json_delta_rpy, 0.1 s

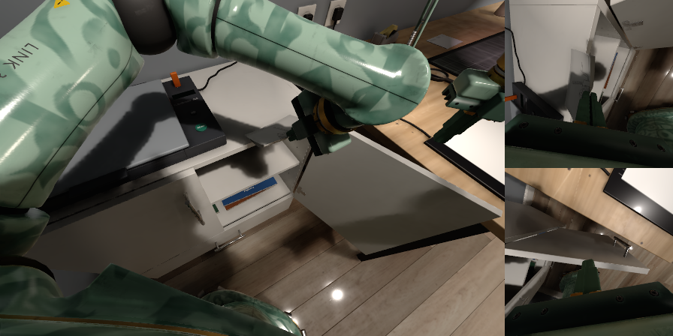R 607 -283 872, -1 0 -100, -8 -100 0, 0. L 537 17 853, 37 39 -84, -57 -61 -54, 2. Camera 235 20 1150, 53 16 -83, 30 -95 0

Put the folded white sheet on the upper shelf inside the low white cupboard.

{"left": {"position": {"x": -0.1, "y": -8.4, "z": -19.1}, "rotation": {"roll": -0.8, "pitch": 0.5, "yaw": -0.3}, "grip": 0.00}}
